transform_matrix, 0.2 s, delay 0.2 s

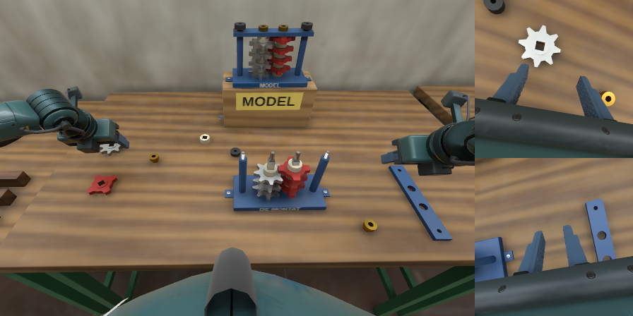R 454 -359 114, 57 -1 -82, -2 -100 0, 28. L 572 335 59, 50 3 -87, 7 -100 1, 70. Base. Camera 110 -1 477, 70 -1 -72, -2 -100 0
right matrix: 0.819 -0.016 0.573 0.454 -0.014 -1.000 -0.008 -0.359 0.573 -0.001 -0.819 0.114; gripper: 0.028
left matrix: 0.863 0.071 0.501 0.572 0.064 -0.997 0.031 0.335 0.502 0.005 -0.865 0.059; gripper: 0.070
base: 0.000 0.000 0.000

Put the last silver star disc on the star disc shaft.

right matrix: 0.819 -0.016 0.573 0.454 -0.014 -1.000 -0.008 -0.359 0.573 -0.001 -0.820 0.113
left matrix: 0.863 0.076 0.500 0.597 0.065 -0.997 0.039 0.366 0.501 -0.001 -0.865 0.046
